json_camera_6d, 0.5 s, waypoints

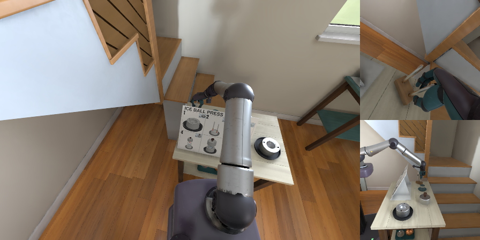R 125 -100 1009, 0 60 80, -92 -30 23, 21, tips 15 30 124, 24 67 125, 6 65 126, -10 40 66, -21 39 59. Base. Camera 841, 0 -60 -80
{"arm": {"position": [0.125, -0.100, 1.009], "rotation": [-0.384, 0.738, -0.556, -0.923, -0.305, 0.234], "gripper": 0.021, "thumb": [0.015, 0.030, 0.124], "index": [0.024, 0.067, 0.125], "middle": [0.006, 0.065, 0.126], "ring": [-0.010, 0.040, 0.066], "little": [-0.021, 0.039, 0.059]}, "base": [0.000, 0.000, 0.000]}

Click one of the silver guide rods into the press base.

{"arm": {"position": [0.125, -0.090, 1.022], "rotation": [-0.384, 0.740, -0.553, -0.923, -0.305, 0.233], "gripper": 0.006, "thumb": [0.015, 0.037, 0.124], "index": [0.024, 0.058, 0.125], "middle": [0.006, 0.055, 0.126], "ring": [-0.009, 0.040, 0.066], "little": [-0.021, 0.039, 0.059]}, "base": [0.000, 0.000, 0.000]}
